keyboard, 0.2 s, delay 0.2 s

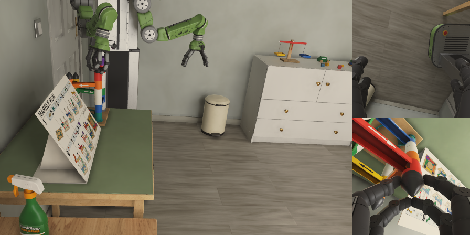R -334 413 1374, -17 96 -21, 76 -1 -65, 28, tips 18 -20 146, 18 23 146, -18 5 141, -18 -6 141. L 160 476 1890, 0 100 0, -94 0 -33, 126, tips 18 74 147, 18 -74 147, -18 -74 147, -18 74 147. Base. Camera 688, 4 41 91, 100 -9 0

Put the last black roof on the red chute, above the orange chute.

R> z7 thumb 0 -4 0 index 0 3 0 middle 0 5 1 ring 0 -6 1
